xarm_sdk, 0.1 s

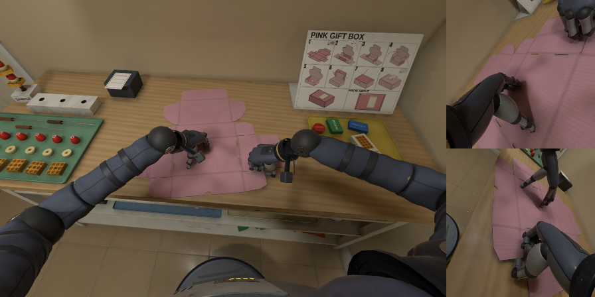R 433 -177 3, -2 -5 -100, 55 84 -5, 7, tips 15 17 107, 20 35 72, 6 43 74, -10 40 66, -22 39 60. L 528 23 15, 3 0 -100, -79 62 -2, 96, tips 14 9 124, 21 -102 126, 4 -105 124, -13 -102 122, -28 -101 104. Base. Head -8 54. Camera 117 -11 602, 58 -8 -81, -14 -99 0
right.set_servo_cartesian([432.6, -176.8, 2.9, -177.1, 0.3, 146.7])
right.set_gripper_position(65)
right.move_thumb(14.8, 16.9, 107.3)
right.move_index(19.7, 34.9, 71.9)
right.move_middle(6.2, 43.5, 74.2)
right.move_ring(-9.9, 40.2, 66.1)
right.move_little(-21.5, 39.0, 60.0)
left.set_servo_cartesian([527.9, 23.5, 14.9, -178.8, 0.7, -128.2])
left.set_gripper_position(850)
left.move_thumb(14.2, 8.8, 124.0)
left.move_index(21.0, -101.7, 125.5)
left.move_middle(4.3, -105.2, 124.5)
left.move_ring(-12.5, -101.9, 121.6)
left.move_little(-28.2, -101.3, 104.0)
base.move(0.0, 0.0, 0.0)
head.move(-8.0, 54.1)

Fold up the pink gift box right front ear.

right.set_servo_cartesian([434.6, -169.1, 15.7, -177.2, 0.0, 146.7])
right.set_gripper_position(48)
right.move_thumb(16.2, 19.1, 106.1)
right.move_index(19.8, 34.9, 71.8)
right.move_middle(6.2, 43.2, 74.5)
right.move_ring(-9.9, 40.3, 66.4)
right.move_little(-21.3, 39.0, 60.1)
left.set_servo_cartesian([526.2, 26.0, -3.2, -181.0, 0.2, -128.2])
left.set_gripper_position(847)
left.move_thumb(18.2, 5.8, 125.0)
left.move_index(21.1, -101.6, 125.6)
left.move_middle(5.4, -111.6, 125.5)
left.move_little(-28.1, -101.4, 104.2)
base.move(-0.1, 0.0, 0.0)
